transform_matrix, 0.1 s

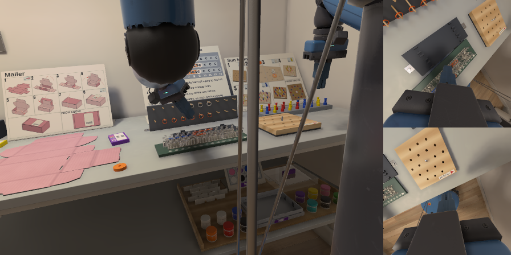R 435 -187 163, 14 0 -99, 0 -100 0, 2. L 448 206 98, 26 -49 -83, -54 -79 29, 0. Base. Camera -223 172 250, 96 4 -28, 2 -100 -8
right matrix: 0.990 0.003 0.140 0.435 0.004 -1.000 -0.002 -0.187 0.140 0.002 -0.990 0.163; gripper: 0.002
left matrix: 0.797 -0.545 0.260 0.448 -0.376 -0.785 -0.492 0.206 0.472 0.294 -0.831 0.098; gripper: 0.000
base: 0.000 0.000 0.000

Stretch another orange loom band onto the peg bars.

right matrix: 0.990 0.003 0.141 0.435 0.004 -1.000 -0.001 -0.187 0.141 0.002 -0.990 0.163; gripper: 0.006
left matrix: 0.918 -0.270 0.290 0.464 -0.129 -0.895 -0.426 0.222 0.375 0.354 -0.857 0.099
